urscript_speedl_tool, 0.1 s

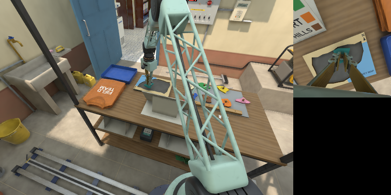R 21 744 930, 1 100 0, -67 1 75, 13. Base. Camera 826, 0 71 70, 100 0 0

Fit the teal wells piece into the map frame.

speedl(in_tool([0.000, 0.000, 0.000, 0.00, 0.00, 0.00]), a=5)
rq_move(255)
set_base([0.000, 0.000, 0.00])
